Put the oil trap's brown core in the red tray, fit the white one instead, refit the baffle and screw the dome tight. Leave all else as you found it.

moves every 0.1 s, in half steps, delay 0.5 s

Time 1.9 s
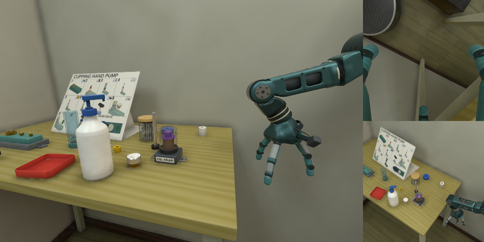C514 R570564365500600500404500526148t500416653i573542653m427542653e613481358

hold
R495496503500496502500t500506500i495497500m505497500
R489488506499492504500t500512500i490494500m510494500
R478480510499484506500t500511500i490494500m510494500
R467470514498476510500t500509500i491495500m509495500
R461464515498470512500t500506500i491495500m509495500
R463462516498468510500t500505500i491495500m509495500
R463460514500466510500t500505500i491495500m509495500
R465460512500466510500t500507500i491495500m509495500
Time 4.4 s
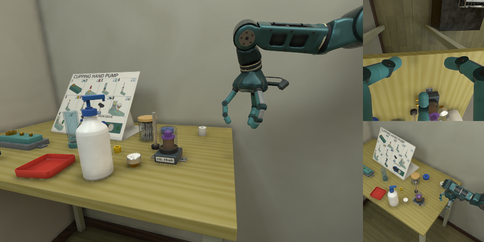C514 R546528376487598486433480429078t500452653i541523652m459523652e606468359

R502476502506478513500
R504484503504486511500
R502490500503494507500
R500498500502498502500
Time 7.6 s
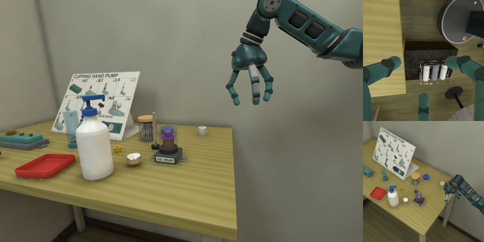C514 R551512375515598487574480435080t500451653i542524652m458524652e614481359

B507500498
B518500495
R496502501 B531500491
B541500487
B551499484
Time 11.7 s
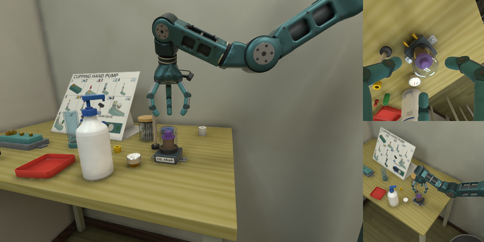C514 R488523384501598482505482402078t500453653i541523652m459523652e551482373

R500532498500538500500
R500532500500538500500
R502532502500536500500
R502532500500536500500
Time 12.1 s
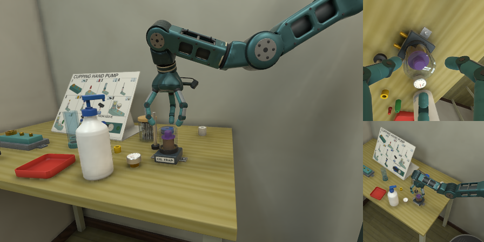C514 R486530379495598483474482405078t500453653i541523652m459523652e550480370

R500530500500534502500
R500522500500526502500
R500514500500516500500
R500506500500508500500
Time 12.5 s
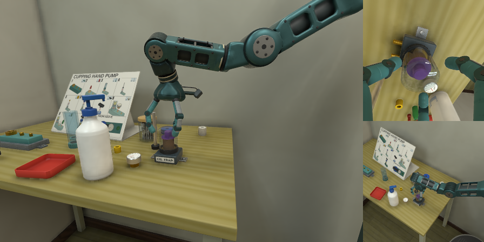C514 R486536379491598485451483414078t500453653i541523652m459523652e549478370

hold
hold
hold
R500500502t500505500i496498500m504498500
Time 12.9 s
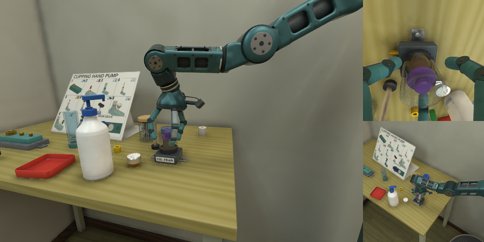C514 R486543379487598488431482430078t500453653i541523652m459523652e547476371

R502500502
R501500504t500505500i496498500m504498500
R501500504t500505500i496498500m504498500
R501500504t500505500i496498500m504498500
R501500504500498500500t500505500i496498500m504498500
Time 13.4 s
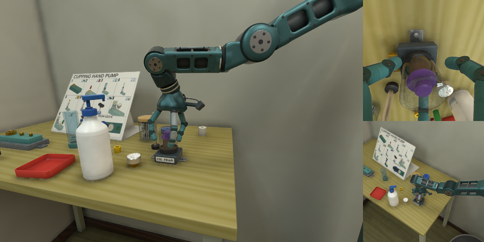C514 R486544379487598488430482431077t500453653i541523652m459523652e547476371

Rt500505500i496498500m504498500
R500500500500496500500t500505500i496498500m504498500
R500500500500478500500t500501500i496498500m504498500
R498500500500456500500t500505499i495497499m505497499
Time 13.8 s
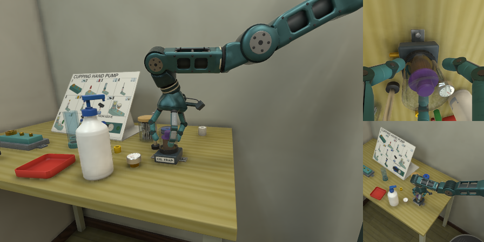C514 R487544379487598488430482431066t500459653i536521652m464521652e547476372

R496500499500434500500t500512496i487492495m514492495
R496500501500416500500t500519494i479488492m521488492
R498500502500408500500t500520493i478487491m521487491
R498498500500406500500m521488492
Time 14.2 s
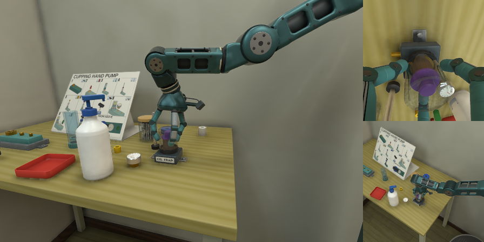C514 R487544380488598487435482426058t500463653i533519653m467519653e548477372

R498498500500406500500
R498498500500408502500
R498498500498408502500
R498498498500408500500
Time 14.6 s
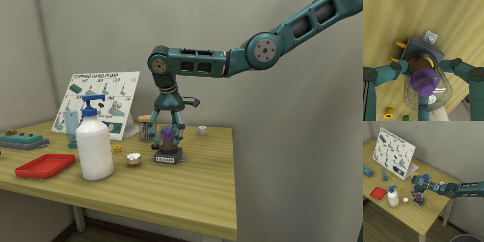C514 R486544380498598482486482403055t500464652i531518652m469518652e551482371

R498498498500408500500
R498498498498410500500
R500498498500426500500
R500498500500446502500
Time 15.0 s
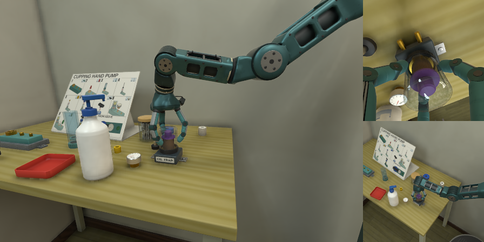C514 R486544380508598484545482412055t500464652i531518652m469518652e555487371

R500498500498470500500
hold
hold
R500498500500500500500
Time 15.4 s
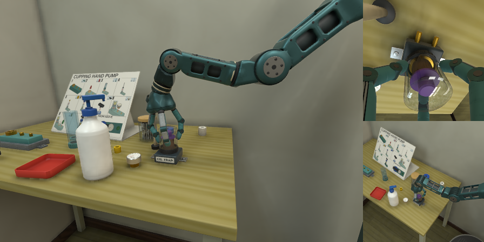C514 R486544380517598494592482465055t500464652i531518652m469518652e558491373

hold
Rt500510498i489493497m510493497
Rt500501500i499500500m500500501
Rt500499500i501500500m499500500
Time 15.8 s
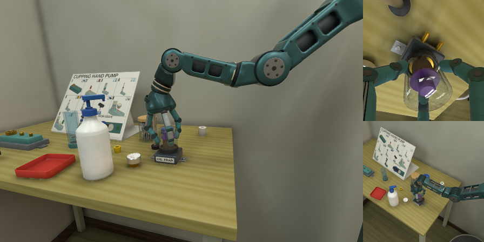C514 R486544380517598496596482478055t500464652i531518652m469518652e558491373

Rt500499500i501501500m499501500
Rt500498499i501501499m499501499
R502500500500502500500t500498500i502501500m498501500
R502500500500514500500t500497500i503502500m497502500
R502500502500536500500t500497500i502501500m498501500
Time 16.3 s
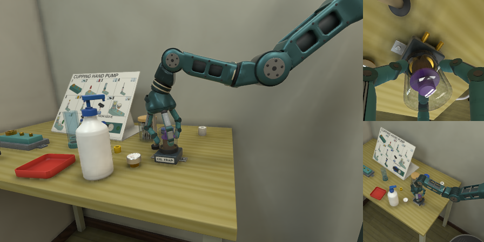C514 R486543380517598496596482478059t500462653i533519653m467519653e558491373

R502500502500562500500m498501500
R502502500500586498500
R502500500500600498500
R500498500500604500500
R500500500500604500500
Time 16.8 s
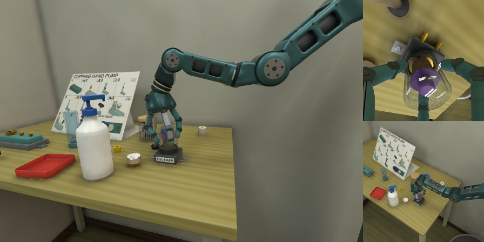C514 R486543380517598495595482473063t500460653i535520652m466520652e559491373

R502500500500604500500
R502500500500604500500
R502500500500604500500
R500498500500604498500
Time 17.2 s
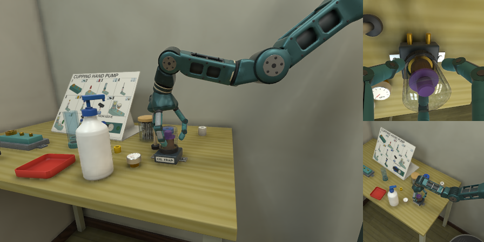C514 R487543380512598486563482425067t500458652i536521652m464521652e557489372

R500500498500604498500
R500500498500606500500
R502500498500606500500
R502498500500604500500
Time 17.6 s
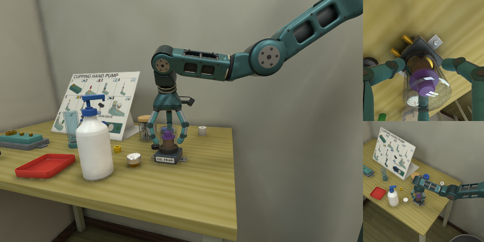C514 R487544380498598482491481402067t500458652i536521652m464521652e552484371

R500498500500604500500
R500498500500604500500
R500498500500604500500
R500502498498604500500
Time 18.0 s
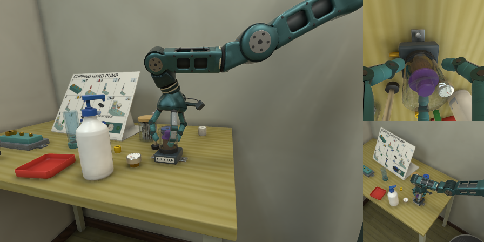C514 R486544379486598488423482438067t500458652i536521652m464521652e547475372

R498500498498604500500
R498500500500604500500
R498500502500604500500
R500500500500604500500
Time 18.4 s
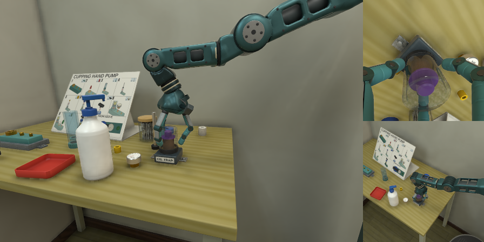C514 R486543379482598502402481511067t500458652i536521652m464521652e544469375

R500500500500604500500
R500500500498604500500
R498500502498604500500
R498500502500604500500
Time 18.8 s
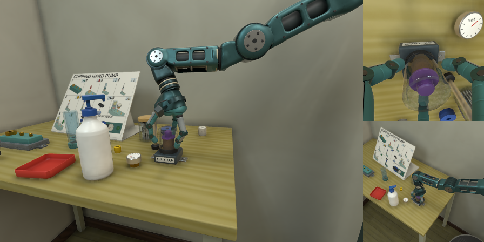C514 R486543379490598516447482583067t500458652i536521652m464521652e548477377

R500500502502604500500
R500502500502604500500
R500500500500604500500
R500500500500594500500
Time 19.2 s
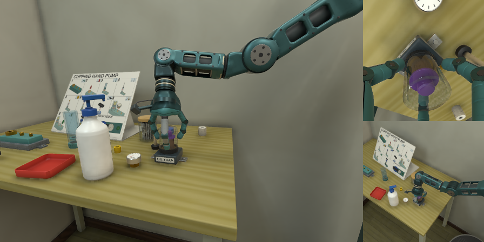C514 R486543379502598518512482598067t500458652i536521652m464521652e552483378

R500500500500574500500
R500500500500548502500
R500500500500522502500
hold
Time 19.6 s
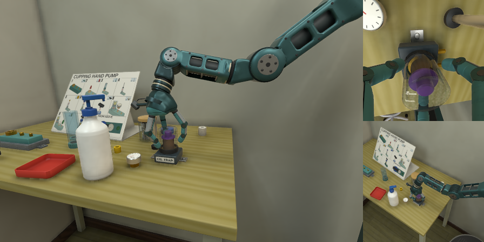C514 R486543380516598510584482552067t500458652i536521652m464521652e558490376

hold
Rt500503500i498499500m502499500
Rt500505500i496498500m504498500
R500500500t500505500
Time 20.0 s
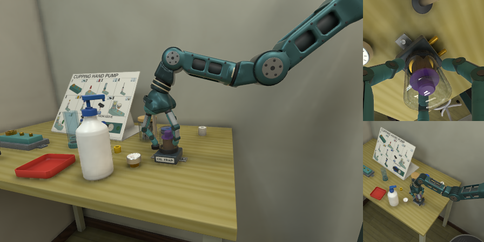C514 R486543380517598501598483507067t500458652i536521652m464521652e559491374

Rt500505500i496498500m504498500
Rt500501500i496498500m504498500
R500500500500494498500t500503499i496498499m504497499
R500500500500474498500t500510497i488493496m513493496
R500500498500452500500t500517494i480488492m521488492
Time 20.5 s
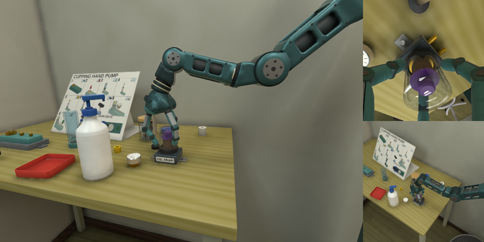C514 R486543380517598501598483506061t500461652i534520652m466520652e559491374

R500500498500426500500t500519494i478487491m522487491
R502498498500406500500
R502498498500396500500t500517495
R502498498500394500500
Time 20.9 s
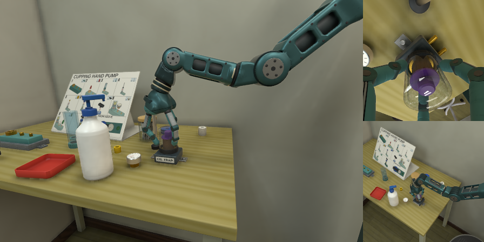C514 R486543380518598501598482508058t500462653i532519653m468519653e558491374

R502498498500396500500
R502498500500396500500
R504498501500396500500
R504498501500396500500
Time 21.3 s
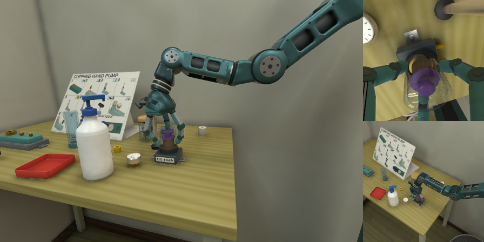C514 R486544379515598510581482556055t500464652i531518652m469518652e557489376

R502498500500396500500
R502498502500396500500
R502498502500396500500
R502498502500396500500
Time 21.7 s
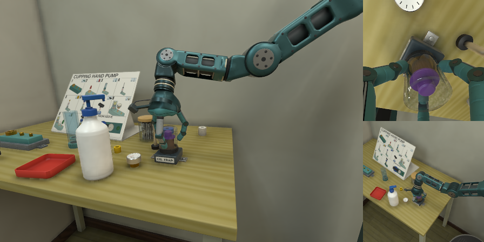C514 R486544379503598518516482597055t500464652i531518652m469518652e553484377

R502498502502396500500
R500498502502396500500
R499498504500396500500
R499498504500394500500
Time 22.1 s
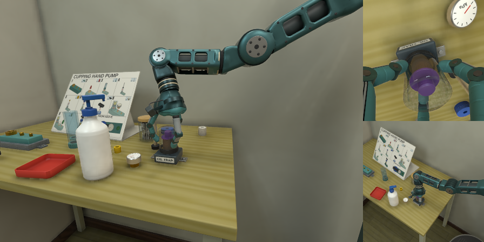C514 R487543379488598513435482574055t500464652i531518652m469518652e546474377

R500498502500394502500
R498498502500396502500
R498498502500396500500
R498498502502396500500
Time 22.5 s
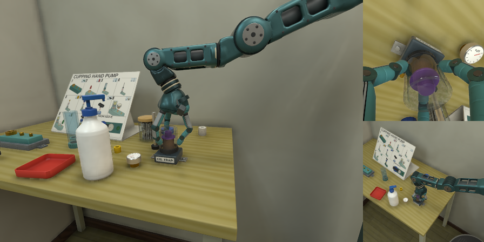C514 R487543380482598503403482515055t500464652i531518652m469518652e544470375

R498498502500396502500
R498498502500396502500
R498498500500396500500
R496498499500394500500
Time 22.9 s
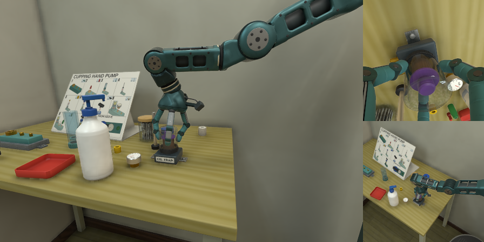C514 R487543380486598489421482441055t500464652i531518652m469518652e547475372

R496498499500394502500
R498498500500396502500
R498498498500396500500
R498498498500400500500
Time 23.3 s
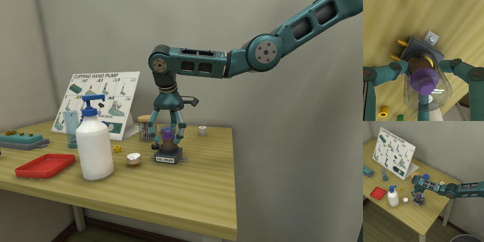C514 R486543380499598482496482402055t500464652i531518652m469518652e553484371

R498498498498416500500
R498498500498438500500
R500498500500466500500
R500498500500488500500
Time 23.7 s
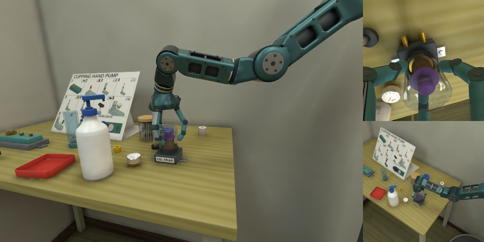C514 R486543380512598487568482428055t500464652i531518652m469518652e557490372

hold
hold
Rt500513496i484490494m516490494
Rt500504499i495497499m506496499
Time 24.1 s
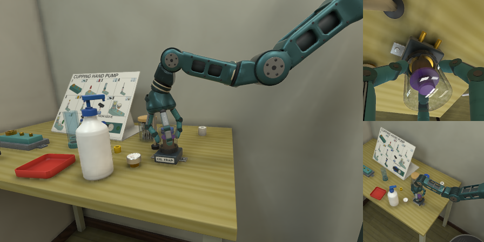C514 R486543380517598496595482476055t500464652i531518652m469518652e558491373

Rt500499500i501500500m499500500
R500498500500502500500t500499500
Rt500498500i501501500m499501500
R502500500500504500500t500498500i501501500m499501500
R502500500500524500500t500497500i502501500m498501500
R502502500500550498500t500498500m498501500
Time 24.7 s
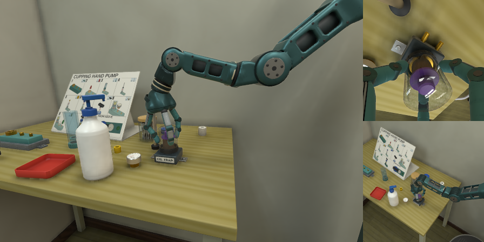C514 R486543380517598496596482478057t500463652i532518652m468518652e558491373

R502502502500576498500i502501500
R502500502500594500500t500499500m499501500
R502500500500602500500
R502500500500604500500i501501500
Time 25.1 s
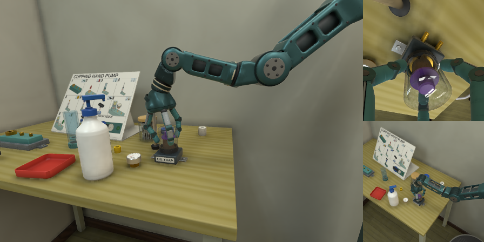C514 R486543380517598495595483474061t500461652i533519652m466519653e559491373

R502500500500604500500
R502500500500604500500
R502500500500604498500
R500500498500606498500t500499500
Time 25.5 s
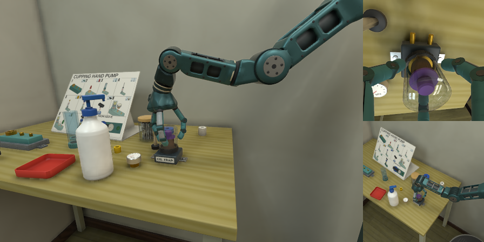C514 R486543380513598487570482431065t500459652i535520652m465520653e557490372

R500498498500604500500
R502498500500604500500
R502500500500604500500
R500500498500604500500
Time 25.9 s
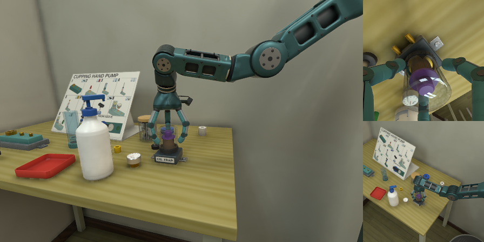C514 R487543380498598482491482402066t500459652i536521652m464521653e551483371

R500500498500604500500
R500498500500604500500
R500500500498604500500
R500500500498604500500
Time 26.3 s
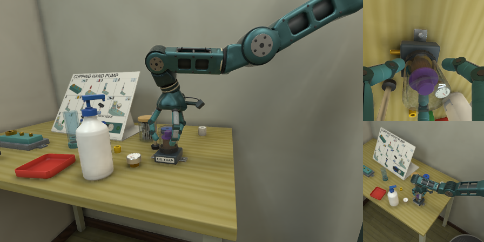C514 R487543380486598489423482438067t500458652i536521652m464521653e546475372

R498500500500604500500
R498500500500604500500
R500500500498604500500
R500500500498604500500
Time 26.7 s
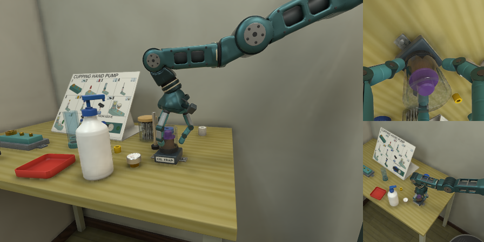C514 R487543379482598502402481511067t500458652i536521652m464521653e545470375

R498500500500604500500
R498500500500604500500
R498500500500604500500
R500502502500606500500
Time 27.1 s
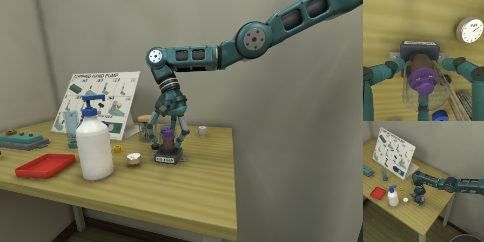C514 R486543379489598514439482577067t500458652i536521652m464521653e548476377

R500502502500606500500
R500500500500604500500
R500500500500604500500
R500500502500600500500
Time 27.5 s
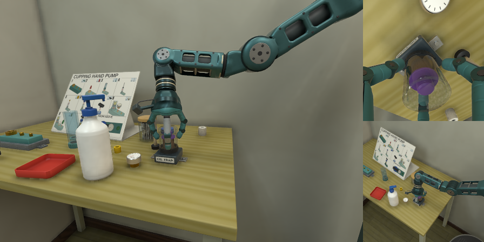C514 R486543379500598518502482598067t500458652i536521652m464521653e552482378

R500500502500584500500
R498500500500562500500
R500500498500534500500
hold
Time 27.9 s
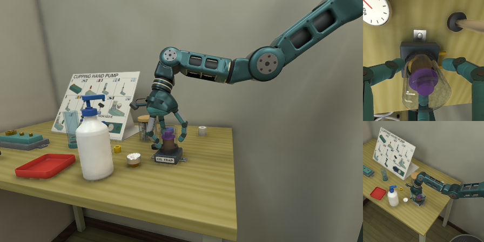C514 R486543380513598512572482567067t500458652i536521652m464521653e557489376

hold
R500500500
hold
Rt500502500i498499500m503499500
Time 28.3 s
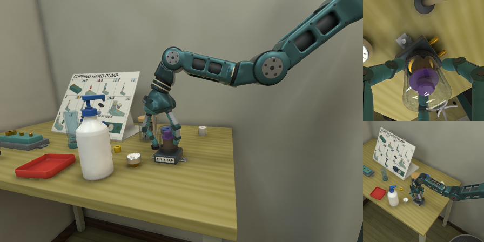C514 R486543380518598501598482508067t500458652i536521652m464521653e558491374

Rt500504500i496498500m504497500
Rt500504500
Rt500504500i496498500m504497500
Rt500504500i496498500m500500499
Rt500501500i501500500
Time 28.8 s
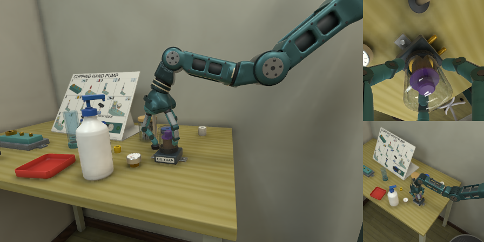C514 R486543380518598501598482507066t500458652i536521652m465520653e558491374

R500500502500496500500t500505499i492495498m509495498
R500500500500476500500t500512496i483491494m519489494
R500500498500450500500t500518495i477487491m525486491
R500500498500424500500t500517495
R500498498500406500500
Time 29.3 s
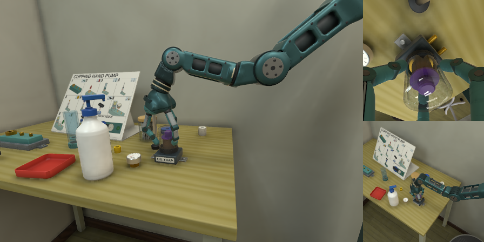C514 R486543380518598501598482507059t500462652i533519653m467519653e558491374

R502500500500398500500
R502500500500396500500
R502498500500396500500
R502500500500396500500
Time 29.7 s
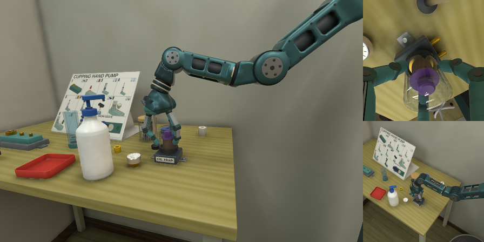C514 R486543379518598504595482525056t500464652i531518652m469518652e558491375

R502500500500394500500
R502498502500394500500
R502500502500396500500
R502500502500396500500
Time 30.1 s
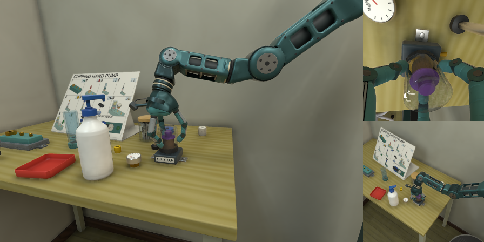C514 R486543379508598516544482588055t500464652i531518652m469518652e554486377

R502498502500396500500
R502500502500396500500
R500500502502396500500
R499500504502396500500
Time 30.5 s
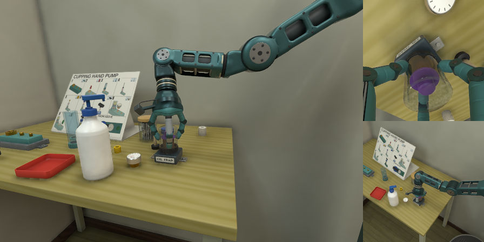C514 R487543379494598517468482593055t500464652i531518652m469518652e549478378

R499500504500396500500
R499500504500396500500
R498500502500396500500
R498500502500396500500
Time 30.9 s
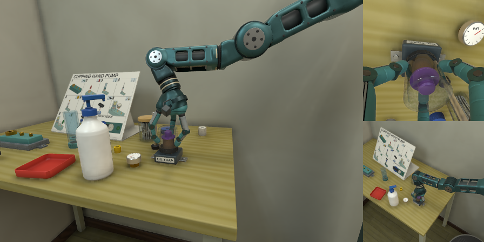C514 R487543380485598509416482551055t500464652i531518652m469518652e545472377

R498500502500396502500
R498500502500394502500
R498500502500394500500
R498500502500396500500
